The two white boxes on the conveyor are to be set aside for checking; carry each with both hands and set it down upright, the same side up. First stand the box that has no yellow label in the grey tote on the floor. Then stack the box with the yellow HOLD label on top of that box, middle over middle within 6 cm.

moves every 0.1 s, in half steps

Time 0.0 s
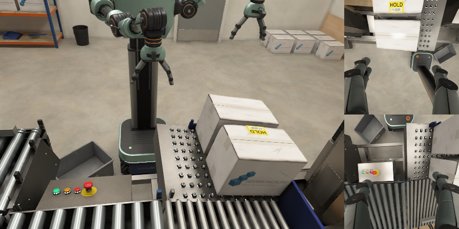C538 R487619450500600500599500514126t500425646i512574647m488574647e449587515 L592592517500600500401500486126t500575645i512426647m488426647e581527596

R497498503 L497498503
L497498501
L501496498497498501500
L508496494492496504500
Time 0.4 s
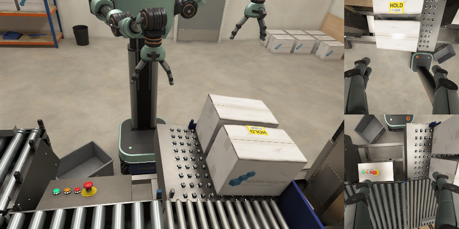C538 R487619450500600500599500514126t500425646i512574647m488574647e449587515 L592592516499600499401499485126t500575645i512426647m488426647e581527596

L516496488487496507500
L524494484482494509500
L531494480480490511500
L541494475477488514500
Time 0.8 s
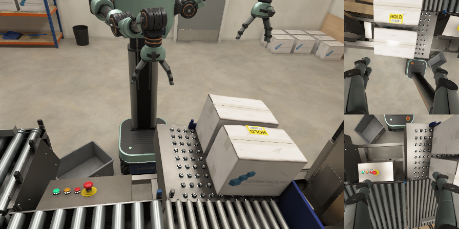C538 R487619450500600500599500514126t500425646i512574647m488574647e449587515 L599592512492599486403489480126t500575645i512426647m488426647e586532599

L550496474472486516500
L558498474469482518500
L568500475469480520500
R496498505 L577506476466478521500
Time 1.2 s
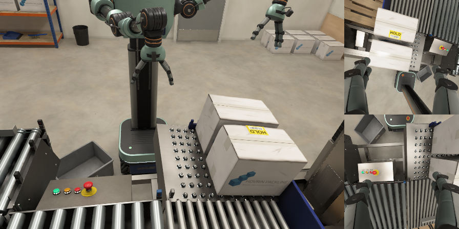C538 R487619450500600500599500514126t500425646i512574647m488574647e449587515 L612592505481591463409470472126t500575645i512426647m488426647e594544602

L584514480466474521500
L588522486468472522500
L593532491468470523500
L595546496469468524500
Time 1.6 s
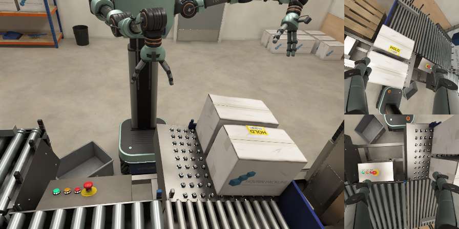C538 R487619450500600500599500514126t500425646i512574647m488574647e449587515 L632598501477575438423447465126t500575645i512426647m488426647e602561604

L594560502471466525500
L590570507473466525500
L584584512478464524500
L575592515482466524500
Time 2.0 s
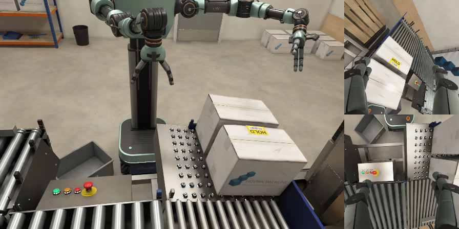C538 R487619450500600500599500514126t500425646i512574647m488574647e449587515 L652614501482558421445427459126t500575645i512426647m488426647e605582604

L562598517485468522500
L551604518487468521500
L540606519489470522500
L529606520492472520500
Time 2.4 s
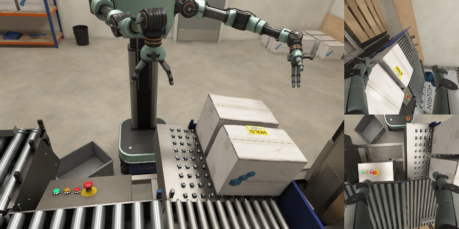C538 R487619450500600500599500514126t500425646i512574647m488574647e449587515 L664637504492548413468416457126t500575645i512426647m488426647e604599603

L520600517495476517500
L512590516497480516500
L504576514498484514500
L498564512499486510500
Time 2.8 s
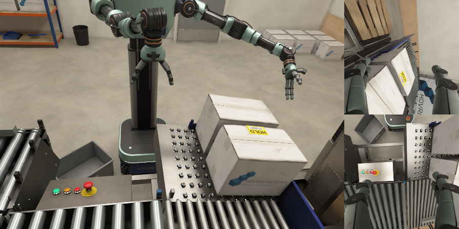C538 R487619450500600500599500514126t500425646i512574647m488574647e449587515 L667656507499545411484412455126t500575645i512426647m488426647e601611600

L495548509500490508500
L495530509501492504500
L496512505
hold
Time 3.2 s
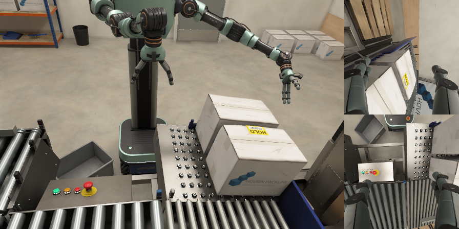C538 R487619450500600500599500514126t500425646i512574647m488574647e449587515 L667662508501545411489412455126t500575645i512426647m488426647e600615600

L495496503500500500500
L495496503
hold
R493508502501500498500t500507500i500493500m500493500
R487528500504504493500t500512500i500488500m500488500
R478554495510506487500t500511500i500489500m500489500
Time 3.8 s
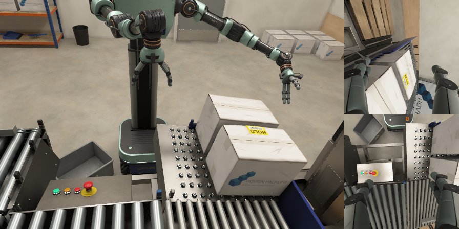C538 R487621450502600502599498513118t500431646i512567647m488567647e448590515 L667662508501546411489412455126t500575645i512426647m488426647e600615600

R467580492515508484500t500509499i500490499m500490499
R460596494519512481500t500507500i500489500m500489500
R456602499519514481500t500506500i500489500m500489500
R457600503517514480500t500506500i500488500m500488500
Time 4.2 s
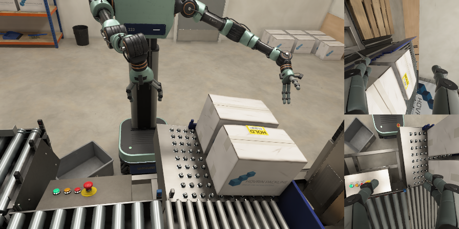C538 R480641449516598513599484504095t500442646i512554647m488554647e441602513 L667662508501546411489412455126t500575645i512426647m488426647e600615600

R453596510516514482500t500507500i500489500m500489500
R448594517517514484500t500507500i500489500m500489500
R447590523517514486500t500508500i500488500m500488500
R443592528518514489500t500508500i500488500m500488500
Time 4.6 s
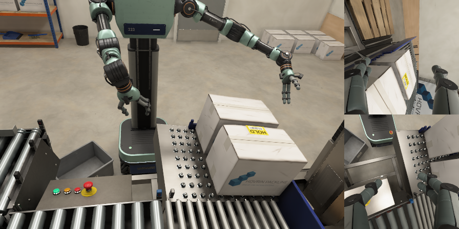C538 R470662452529593523596473491074t500450646i512541647m488541647e431618514 L667662508501546411489412455126t500575645i512426647m488426647e600615600

R442586530516514490500t500509500i500488500m500488500
R441582534516514490500t500509500i500488500m500488500
R438584539515514492500t500509500i500495500m500495500
R436580543514514494500t500512500i500494500m500494500
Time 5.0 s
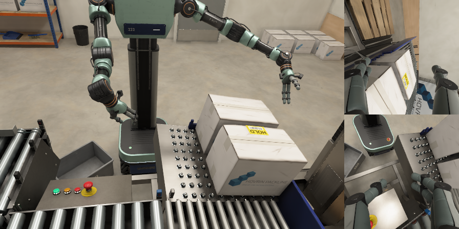C538 R458680459538587530592468477050t500460646i512528647m488528647e421631519 L667662508501546411489412455126t500575645i512426647m488426647e600615600

R436578545512514495500t500512500
R435576547509514497500i500499500m500499500
R436576549509514499500t500506498i500493498m500493498
R436574551509514499500t500503500i500499500m500499500
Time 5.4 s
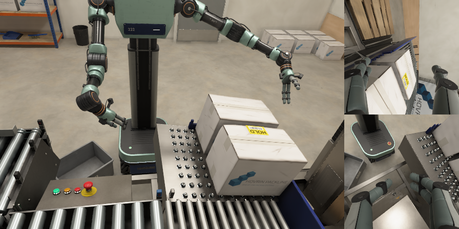C538 R445697468543584533588468465036t500472646i512525647m488525647e411643528 L667662508501546411489412455126t500575645i512426647m488426647e600615600

R433572553506514500500t500506499i500496499m500496499
R435568553506512502500t500512497i500492498m500492498
R434568557505512504500t500501500i500501500m500501500
R435564555503514505500i500503501m500503501
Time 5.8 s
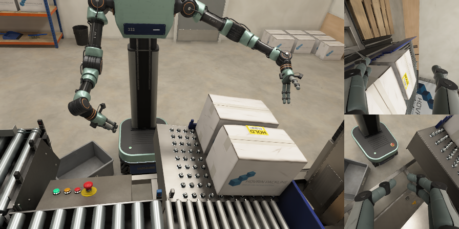C538 R431712480546583533585471455021t500480644i512518645m488518645e401652539 L667662508501545411489412455126t500575645i512426647m488426647e600615600

R434562557502514507500
R433562561502514507500
R433560561500512508500
R432560563499512510500
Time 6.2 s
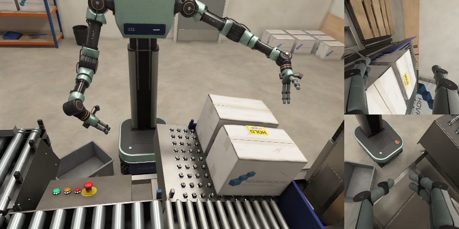C538 R417726492544585529581476447031t500475645i512523647m488523647e391657553 L667662508501545411489412455126t500575645i512426647m488426647e600615599

R434558563499512510500
R434556563496512511500
R434552565496510511500
R433552567496510513500
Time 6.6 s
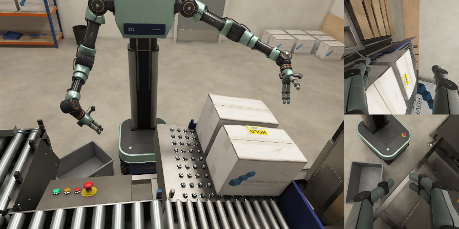C538 R403738505539589524578482440031t500475645i512523647m488523647e382659566 L667662508501545411489412455126t500575645i512426647m488426647e600615599

R430552570496510513500
R430548570495510515500
R432546569495508515500
R434544572493508517500
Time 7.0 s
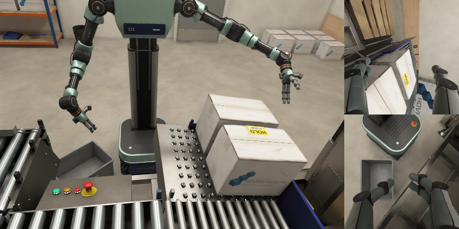C538 R388749520530593519575488435031t500475645i512523647m488523647e374658580 L667662508501545411489412455126t500575645i512426647m488426647e600615599

R434542572493506517500
R431540575493506517500
R431538575491506516500
R430536577490504518500
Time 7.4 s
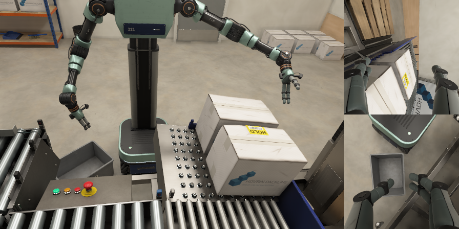C538 R374758535520597512573494432031t500475645i512523647m488523647e367654593 L667662508501545411489412455126t500575645i512426647m488426647e600615599

R432532577490504518500
R431530581490504518500
R430526583490502518500
R433522582488500517500
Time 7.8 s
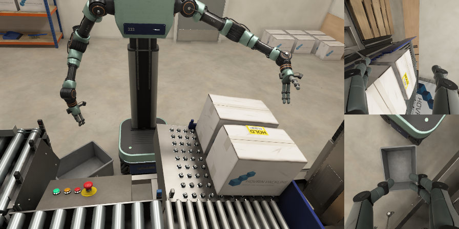C538 R359764552507600505572498431031t500475645i512523647m488523647e363649604 L667662508501545411489412455126t500575645i512426647m488426647e600615599

R433520582488500519500
R432516584488500519500
R433512586488498517500
R441508576489498515500
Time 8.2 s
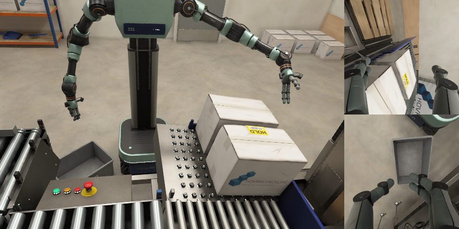C538 R345768569494600496573502431031t500475645i512523647m488523647e360643613 L667662508501545411489412455126t500575645i512426647m488426647e600615599

R453506563492498512500
R471502539493498508500
R485500521
hold
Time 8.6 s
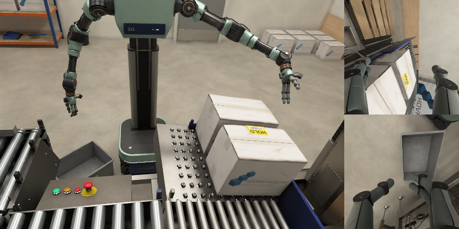C538 R337769579487599491573503432031t500475645i512523647m488523647e360640618 L667662508501545411489412455126t500575645i512426647m488426647e600615599

hold
hold
R500502500
R500506500e501508498 L497504501e500506500
R500514500e500514500 L497512501e500516500
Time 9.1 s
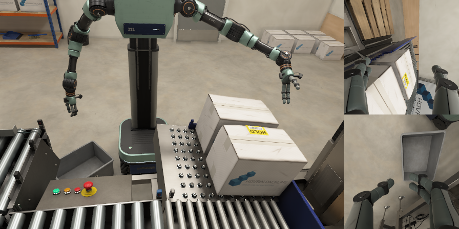C538 R338769579487599491573503432031t500475645i512523647m488523647e360641618 L667662508501545411489412455126t500575645i512426647m488426647e600616599

R500522500e498524499 L499522502e500524500
R498530499e498532499 L500528500e501532498
R498538499e498538499 L498536499e501538498
R498546499e501546496 L498542499e499544497
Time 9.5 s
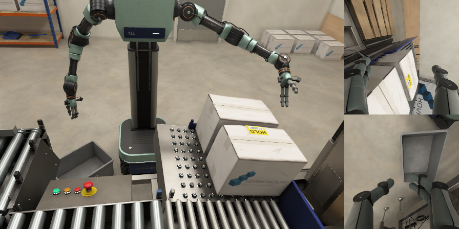C538 R337776579487599491573503432031t500475645i512523647m488523647e360648617 L667669508501546411489412455126t500575645i512426647m488426647e600622599

R500550500e506550495 L499548502e498548493
R499548502e503548497 L499546502e498546493
R499544502e503544499 L498542499e499544497
R500542500e501542498 L498538499e501542498
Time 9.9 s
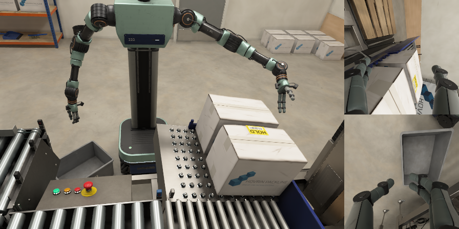C538 R338786579487599491573503432031t500475645i512523647m488523647e361658617 L667679508501545411489412455126t500575645i512426647m488426647e599632598

R498540499e501542498 L497538501e501540498
R498538499e498540499 L499536502e500540500
R500540500e500540500 L499536502e500540500
R500540500e500540500 L500536500e500540500
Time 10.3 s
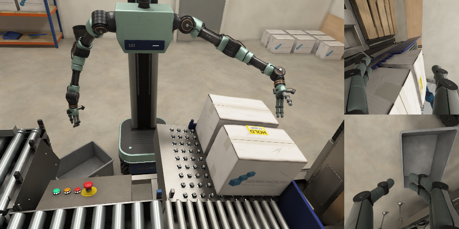C538 R337795579487599491573503432031t500475645i512523647m488523647e361667617 L667688508501545411489412455126t500575645i512426647m488426647e599641598

R500538500e497540501 L498536499e500540500
R500536500e497538501 L498536499e500540500
R499538502e498538499 L499536502e500540500
R497540501e498540499 L499536502e500540500
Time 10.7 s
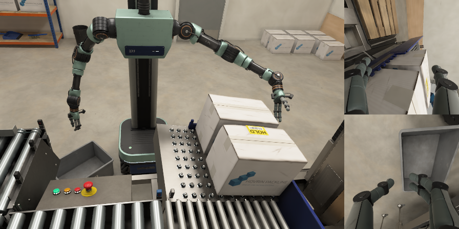C538 R338803579487599491573503432031t500475645i512523647m488523647e361675617 L667696508501545411489412455126t500575645i512426647m488426647e599649598

R498542499e501542498 L499540502e500542500
R500542500e501542498 L497540501e500542500
R500540500e500542500 L498538499e501542498
R500538500e497538501 L500534500e500540500
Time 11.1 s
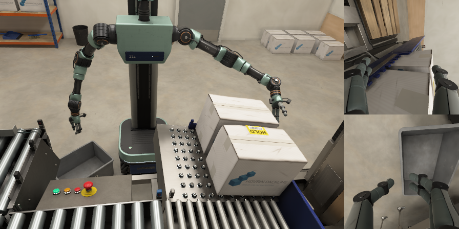C538 R338812579487599491573503432031t500475645i512523647m488523647e361684617 L667705508501545411489412455126t500575645i512426647m488426647e599658598

R500542500e500542500 L500540500e501544498
R499540502e498540499 L497538501e500542500
R498538499e498538499 L497536501e499538502
R498540499e500540500 L499538502e500540500
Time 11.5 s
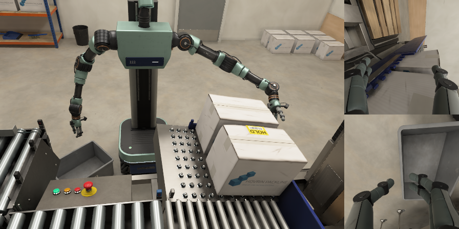C538 R337821579487599491573503432031t500475645i512523647m488523647e361692617 L667714508501546411489412455126t500575645i512426647m488426647e599667598

R500542500e500542500 L500538500e501542498
R500542500e500542500 L498540499e500544500
R500540500e498540499 L498538499e500542500
R499542502e500542500 L497540501e500542500
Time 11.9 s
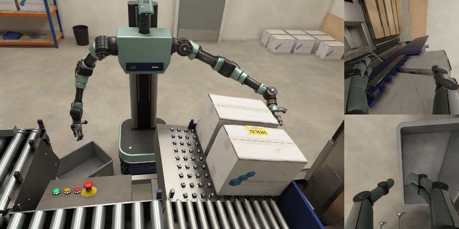C538 R337829579487599491573503432031t500475645i512523647m488523647e361701617 L667722508501545411489412455126t500575645i512426647m488426647e599675598

R499542502e500542500 L499540502e501542498
R500540500e498540499 L499538502e500540500
R500540500e498540499 L498536499e500540500
R500538500e498538499 L498536499e500540500
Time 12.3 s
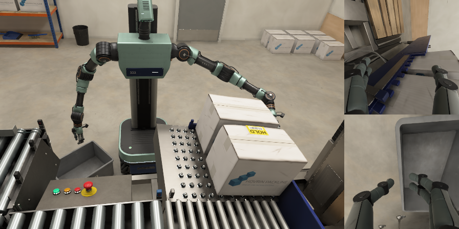C538 R338838579487599491573503432031t500475645i512523647m488523647e361710617 L667731508501545411489412455126t500575645i512426647m488426647e599684598

R500536500e497538501 L500534500e500538500
R498532499e495534503 L499532502e501536503
R498528499e492528506 L499524502e504532508
R499518502e492520504 L498514499e503522505
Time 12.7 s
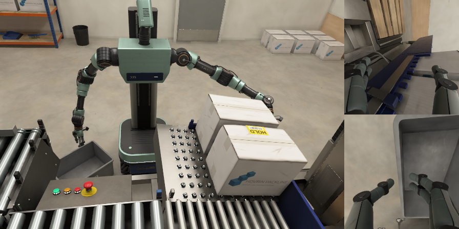C538 R337845579487599491573503432031t500475645i512523647m488523647e360717617 L667738508501545411489412455126t500575645i512426647m488426647e600692599

R499510502e497510501 L498506499e501512503
L497502501
hold
hold
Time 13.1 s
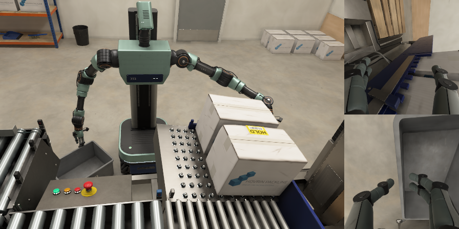C538 R337846579487599491573503432031t500475645i512523647m488523647e360718618 L667739508501546411489412455126t500575645i512426647m488426647e600693600

hold
R498518499
R496534501
R493544502
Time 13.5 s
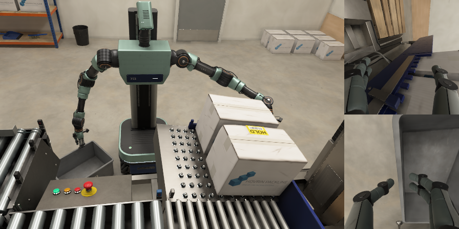C538 R337851579487599491573503432031t500475645i512523647m488523647e362721615 L667739508501545411489412455126t500575645i512426647m488426647e600693600

R493548502
R494550500
R496548499
R496538499
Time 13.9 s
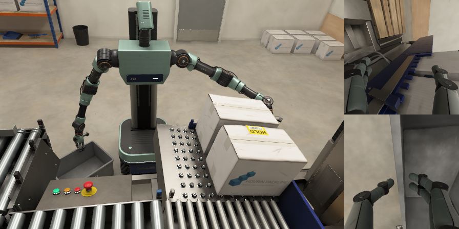C538 R336861579487599491573503432031t500475645i512523647m488523647e368730605 L667739508501546411489412455126t500575645i512426647m488426647e600693600

R498528499
R498516499
R500506500
hold
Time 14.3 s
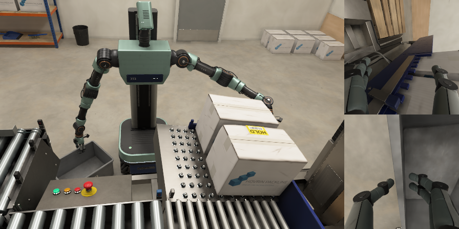C538 R336864579487599491573503432031t500475645i512523647m488523647e371733598 L667739508501546411489412455126t500575645i512426647m488426647e600693599

Rt500504500i500496500m500496500
Ri500495500m500495500
Rt500504500i500495500m500495500
Rt500504500i500495500m500495500
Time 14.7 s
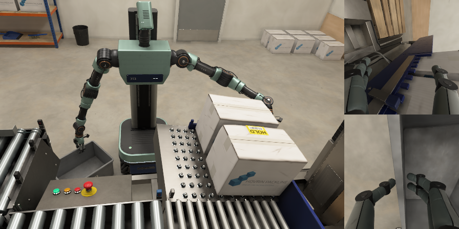C538 R336864579487599491573503432022t500479645i512519647m488519647e371733598 L667739508501545411489412455126t500575645i512426647m488426647e600693600

Rt500504500i500495500m500495500
Rt500504500i500495500m500495500
Rt500504500i500495500m500495500
Rt500504500i500495500m500495500
